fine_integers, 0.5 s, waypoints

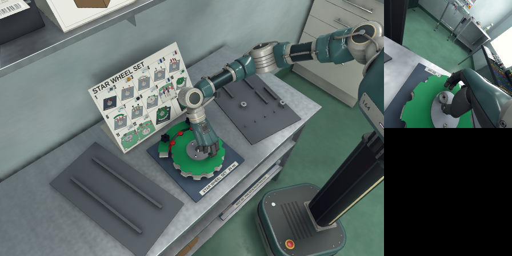R 521 -174 868, 1 0 -100, -34 94 0, 38, tips 9 19 124, 23 72 125, 6 73 125, -10 41 66, -21 38 59. Base. Camera 719 400 1812, -14 -58 -80, -98 22 1
52095,-17441,86762,-5437,30856,12,3810,885,1934,12401,2334,7220,12540,591,7266,12496,-961,4051,6568,-2092,3846,5915,0,0,0

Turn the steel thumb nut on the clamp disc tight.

50043,-15802,86700,-5425,30890,19,2923,1876,2225,12422,2331,7226,12538,588,7272,12493,-965,4043,6482,-2067,3850,5926,-1,-14,-9
